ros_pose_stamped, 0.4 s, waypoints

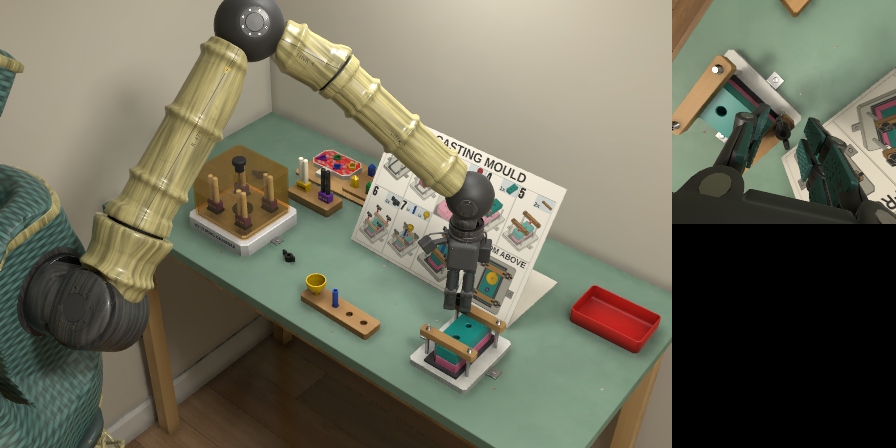R 561 -663 100, 1 0 -100, 96 27 1, 46. Base. Camera -669 -1052 1230, 70 38 -60, 47 -88 0
pose: {position: {x: 0.5611, y: -0.6626, z: 0.0999}, orientation: {x: 0.604, y: 0.797, z: 0.002, w: 0.003}}
gripper: {position: 0.0459}
base: {forward: 0.0000, left: 0.0000, turn_left: 0.000}

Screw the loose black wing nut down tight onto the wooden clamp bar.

pose: {position: {x: 0.5602, y: -0.6627, z: 0.1009}, orientation: {x: 0.162, y: 0.987, z: -0.001, w: 0.002}}
